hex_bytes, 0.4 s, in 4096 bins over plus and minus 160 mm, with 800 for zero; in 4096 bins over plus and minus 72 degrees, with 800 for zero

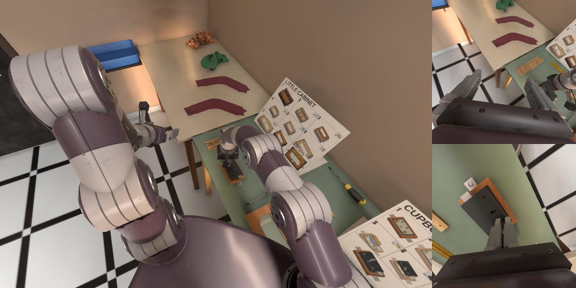R 54 810 475, 0 100 0, -100 0 -4, 8. L -200 551 473, 17 66 73, 96 5 -27, 94. Base. Camera 861, 0 81 59, 100 0 0

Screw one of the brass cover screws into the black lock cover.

800804805801807D4CF2C800800800800800800000800800800
